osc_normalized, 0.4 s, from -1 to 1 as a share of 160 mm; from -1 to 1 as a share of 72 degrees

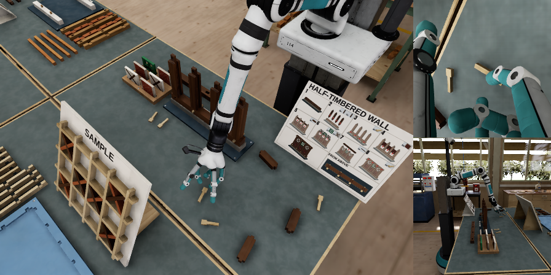R 677 -8 64, 52 16 -84, -83 36 -44, 76, tips 0 -94 146, 21 -7 146, -13 -17 93, -13 18 146, -104 -34 136. Base. Camera 1014 328 1007, -43 -41 -81, -68 73 -1

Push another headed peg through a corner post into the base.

[0.001, 0.002, -0.017, 0.000, 0.000, 0.000, 0.04, 0.000, 0.000, 0.000, 0.000, 0.000, 0.000, 0.000, 0.000, 0.000, 0.000, 0.000, 0.000, 0.000, 0.000, 0.000, 0.000, 0.000, 0.000]
